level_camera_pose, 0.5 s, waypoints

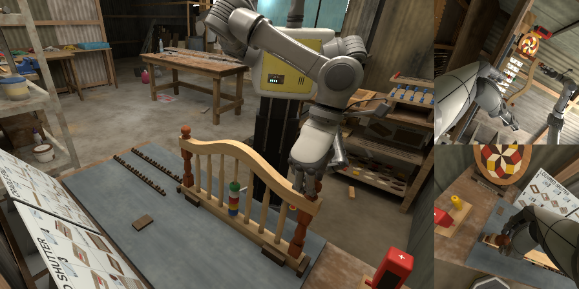R 227 335 422, 27 94 23, -71 35 -62, 25, tips 15 29 134, 26 71 135, 7 70 135, -12 47 60. L 408 560 842, -61 -77 -19, 38 -50 77, 104, tips 9 10 133, 25 -112 135, 6 -113 135, -11 -113 131. Base. Camera 1395, 1 49 87, 100 -2 0
R557584356527594523429535438025t500500500i500500500m500500500r500500500 L602640461439423481538450577104t500500500i500500500m500500500r500500500 B500500500

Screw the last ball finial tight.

R557584356532594488412535533011t500508498i499495499m500497499r500499500
